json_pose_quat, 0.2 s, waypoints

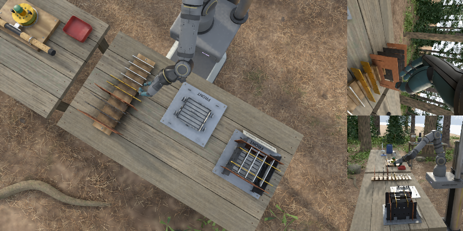R 500 -30 982, 7 -70 -71, 100 3 8, 16, tips 13 25 105, 18 54 106, 4 53 105. Base. Camera 659 207 1919, -12 -7 -99, -51 86 0
{"arm": {"position": [0.500, -0.030, 0.982], "rotation": [0.298, 0.655, 0.651, -0.242], "gripper": 0.016, "thumb": [0.013, 0.025, 0.105], "index": [0.018, 0.054, 0.106], "middle": [0.004, 0.053, 0.105]}, "base": [0.000, 0.000, 0.000]}

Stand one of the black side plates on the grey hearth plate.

{"arm": {"rotation": [0.295, 0.655, 0.652, -0.241], "middle": [0.004, 0.054, 0.105]}, "base": [0.016, -0.101, 0.000]}
